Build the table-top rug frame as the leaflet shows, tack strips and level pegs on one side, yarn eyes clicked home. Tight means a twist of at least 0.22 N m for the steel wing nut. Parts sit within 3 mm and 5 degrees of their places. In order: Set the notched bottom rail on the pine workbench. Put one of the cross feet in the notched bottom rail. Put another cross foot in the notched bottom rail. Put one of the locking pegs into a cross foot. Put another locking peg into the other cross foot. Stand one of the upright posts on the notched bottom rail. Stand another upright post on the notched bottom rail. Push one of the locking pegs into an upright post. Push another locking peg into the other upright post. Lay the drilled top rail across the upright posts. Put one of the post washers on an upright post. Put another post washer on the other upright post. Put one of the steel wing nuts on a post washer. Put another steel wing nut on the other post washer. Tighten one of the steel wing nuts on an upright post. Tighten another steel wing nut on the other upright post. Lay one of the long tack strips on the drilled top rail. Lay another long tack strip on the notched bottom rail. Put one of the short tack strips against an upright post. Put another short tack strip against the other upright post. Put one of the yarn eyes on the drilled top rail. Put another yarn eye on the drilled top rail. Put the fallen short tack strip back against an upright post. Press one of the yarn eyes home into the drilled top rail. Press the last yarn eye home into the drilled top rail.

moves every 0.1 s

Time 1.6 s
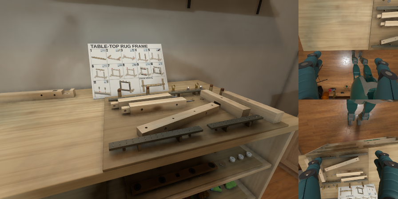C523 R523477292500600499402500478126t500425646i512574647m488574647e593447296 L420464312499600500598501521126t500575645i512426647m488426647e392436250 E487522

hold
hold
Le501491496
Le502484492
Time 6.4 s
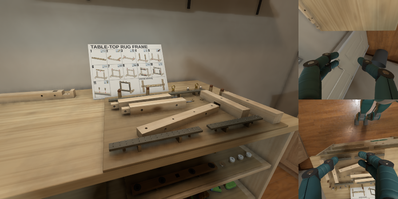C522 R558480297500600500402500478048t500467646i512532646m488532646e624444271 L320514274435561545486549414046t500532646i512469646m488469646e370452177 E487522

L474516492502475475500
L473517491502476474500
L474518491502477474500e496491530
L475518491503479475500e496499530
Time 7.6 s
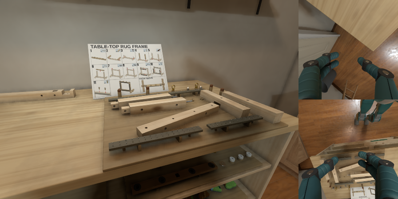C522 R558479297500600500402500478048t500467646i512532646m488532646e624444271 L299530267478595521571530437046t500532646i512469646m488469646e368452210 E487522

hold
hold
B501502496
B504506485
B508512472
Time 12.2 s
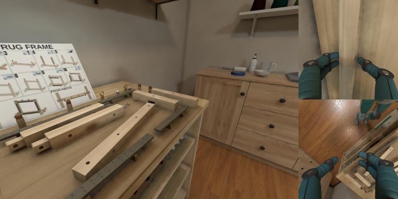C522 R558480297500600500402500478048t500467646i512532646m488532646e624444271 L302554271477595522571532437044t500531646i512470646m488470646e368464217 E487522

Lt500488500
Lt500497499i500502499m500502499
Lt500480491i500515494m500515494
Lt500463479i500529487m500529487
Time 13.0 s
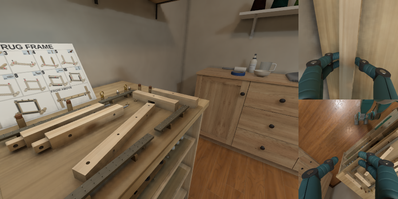C522 R558479297500600500402500478048t500467646i512532646m488532646e624444271 L302553271477595521571531436030t500523644i512475646m488475646e368463216 E487522

L505478501e500482493
L523477506501503500500e501471485
L543482512500507500500
L555487515500509500500
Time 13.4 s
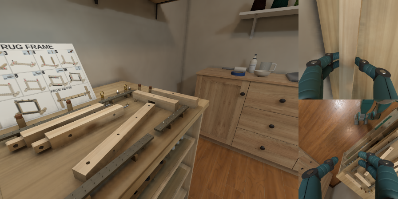C522 R558479297500600500402500478048t500467646i512532646m488532646e624444271 L309545273478595523568532434030t500523644i512476646m488476646e368453210 E487522

L558490517500510500500
L559491518500510499500
L560491519500510499500
L560491518499509500500
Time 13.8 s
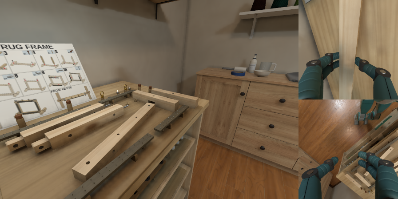C522 R558479297500600500402500478048t500467646i512532646m488532646e624444271 L337540281482595526557532424030t500523644i512476646m488476646e368447204 E487522

L560491518500510500500
L559491517500510500500
L560491517500509499500
L560491518500509499500
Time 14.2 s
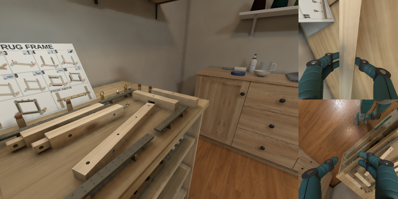C522 R558479297500600500402500478048t500467646i512532646m488532646e624444271 L364536289485595528545532417030t500523644i512476646m488476646e369446206 E487522

L560490519500510500500e504493523
L559490518500510500500
L559490518500510500500
L559492517499510500500
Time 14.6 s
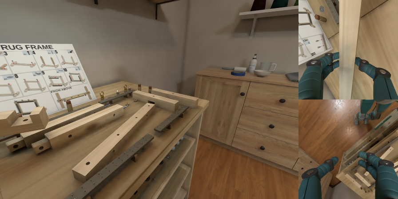C522 R558480297500600500402500478048t500467646i512532646m488532646e624444271 L390533297489595530532532411030t500523644i512476646m488476646e371443216 E487522

L558491517500509499500e512492533
L549492515500508499500
L538493511500507500500
L521495506
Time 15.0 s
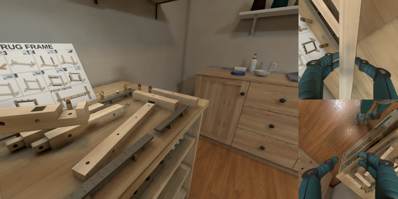C522 R558479297500600500402500478048t500467646i512532646m488532646e624444271 L412529303494595531521532407030t500523644i512476646m488476646e376441229 E487522

hold
hold
hold
B500500501
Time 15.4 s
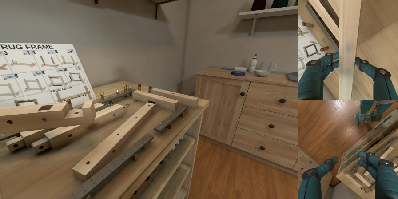C522 R558479297500600500402500478048t500467646i512532646m488532646e624444271 L413529303494595531520532407030t500523644i512476646m488476646e377441230 E487522

B500498506
B500495517
L501499500 B501491530
B502487542
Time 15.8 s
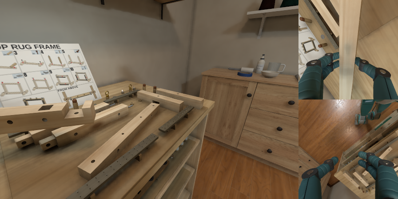C522 R558479297500600500402500478048t500467646i512532646m488532646e624444271 L413529303494595531520532407030t500523644i512476646m488476646e377441231 E487522

B502484552
B503481560
B503479567
B503478573
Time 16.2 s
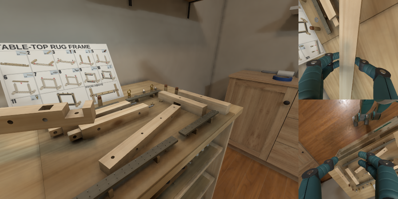C522 R558479297500600500402500478048t500467646i512532646m488532646e623444275 L413529303494595531520532407030t500523644i512476646m488476646e377441227 E487522

B504478576
B504477576
B504478575
B503479572
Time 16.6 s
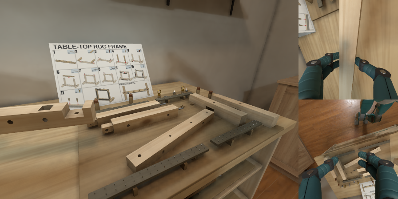C522 R558479297500600500402500478048t500467646i512532646m488532646e623444275 L413529303494595531520532407030t500523644i512476646m488476646e377441227 E487522

B503480566
B503482559
B502485550
B501488540
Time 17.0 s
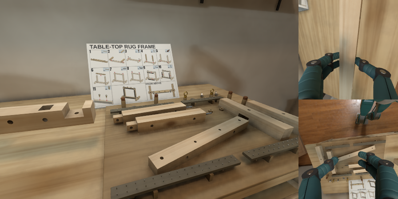C522 R558480297500600500402500478048t500467646i512532646m488532646e624444271 L413529303494595531520532407030t500523644i512476646m488476646e377441230 E487522

B501491528
B501495516
hold
hold
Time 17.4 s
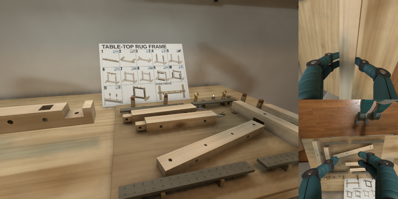C522 R558480297500600500402500478048t500467646i512532646m488532646e624444271 L413529303494595531520532407030t500523644i512476646m488476646e377441230 E487522

Lt500458474
hold
hold
hold
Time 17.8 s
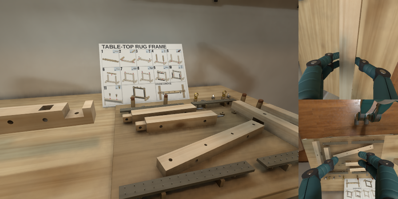C522 R558479297500600500402500478048t500467646i512532646m488532646e624444271 L413529303494595531520532407030t500523644i512476646m488476646e377441231 E487522

hold
L500517501498500500500
L500535502496501500500
L499543502496501499500
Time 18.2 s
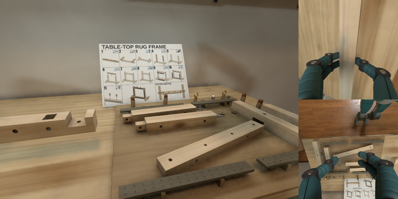C522 R558480297500600500402500478048t500467646i512532646m488532646e624444271 L413537304494596528520529406030t500523644i512476646m488476646e378444235 E487522

L499539502496500499500
L500524501
Le503501505
hold
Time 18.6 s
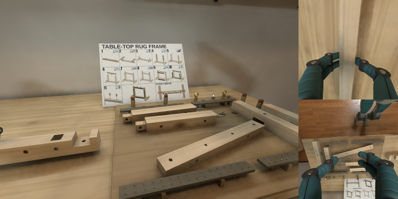C522 R558479297500600500402500478048t500467646i512532646m488532646e624444271 L413548304495597525520525405030t500523644i512476646m488476646e379449240 E487522

hold
L501505499
L502509499
L502511499500501500500
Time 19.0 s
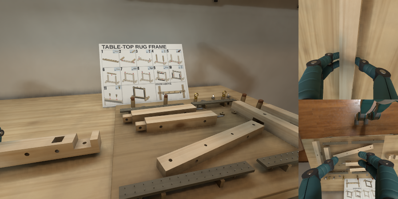C522 R558480297500600500402500478048t500467646i512532646m488532646e624444271 L414550304495597525520525405030t500523644i512476646m488476646e380450241 E487522

L502509499
L501507499
L500504500
L500502500
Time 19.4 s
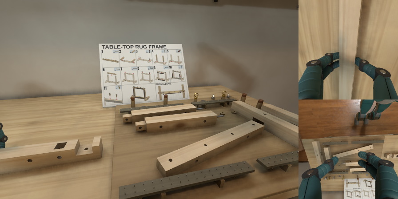C522 R558480297500600500402500478048t500467646i512532646m488532646e624444271 L414554304495597525519525405030t500523644i512476646m488476646e380452242 E487522

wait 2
Lt500477490i500520493m500520493
Lt500501500i500501500m500501500
Lt500501500i500499500m500499500
Lt500502500i500498500m500498500
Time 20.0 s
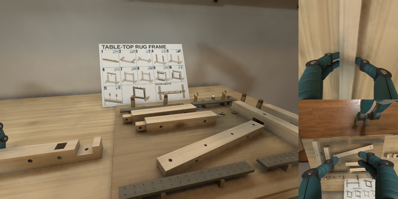C522 R558480297500600500402500478048t500467646i512532646m488532646e624444271 L414554304495597525519525405033t500525644i512475646m488475646e380452242 E487522

L500501500t500502500i500497500m500497500
Lt500507500i500494500m500494500
Lt500508500i500494500m500494500
Lt500506501i500496500m500496500
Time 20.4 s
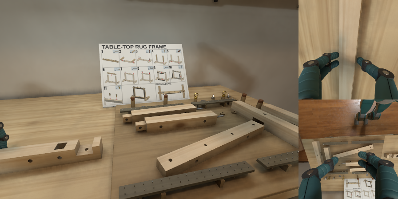C522 R558480297500600500402500478048t500467646i512532646m488532646e624444271 L414554304495597525519525405045t500531644i512469646m488469646e380452242 E487522

hold
hold
L500496500
L500489500
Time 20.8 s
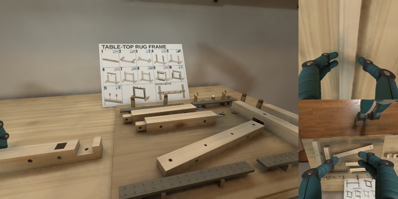C522 R558480297500600500402500478048t500467646i512532646m488532646e624444271 L414553304495597525519525405050t500534645i512467646m488467646e380452242 E487522

L500480500
L500473500
L506466501e501481493
L514459504e505478497
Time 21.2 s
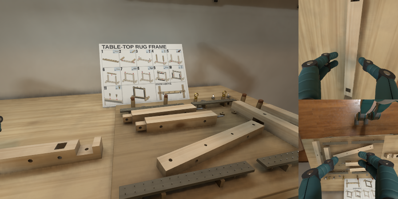C522 R558480297500600500402500478048t500467646i512532646m488532646e624444271 L416540304495597525519525405050t500534645i512467646m488467646e379446238 E487522

L525461508e510481506
L535470512e517486518
L538487513
L532505511
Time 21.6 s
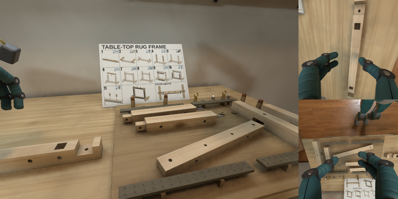C522 R558480297500600500402500478048t500467646i512532646m488532646e624444271 L430530309495597525519525405050t500534645i512467646m488467646e385440244 E487522

L520513507
L508508503
hold
hold
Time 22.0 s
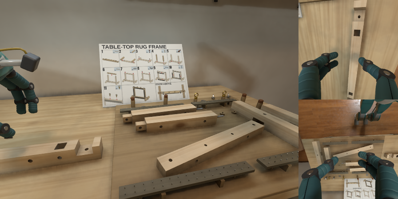C522 R558480297500600500402500478048t500467646i512532646m488532646e624444271 L434533310495597525519525405050t500534645i512467646m488467646e389442249 E487522

hold
B500499497
B500494489
B500488477
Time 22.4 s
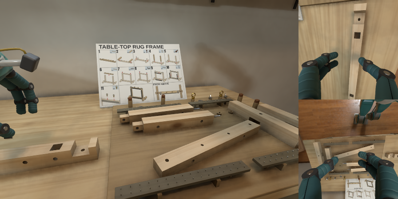C522 R558480297501600500402501478048t500467646i512532646m488532646e623444272 L434533310496597525519525405050t500534645i512467646m488467646e388442248 E487522

B499482464
B499477453
B498472445
B498468438
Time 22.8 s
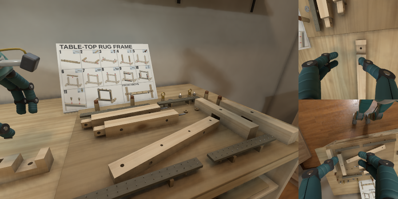C522 R558480297501600500402501478048t500467646i512532646m488532646e621444273 L434533310495597525519525405050t500534645i512467646m488467646e386442246 E487522

B498466433
B497466431
B497465431
B498466434
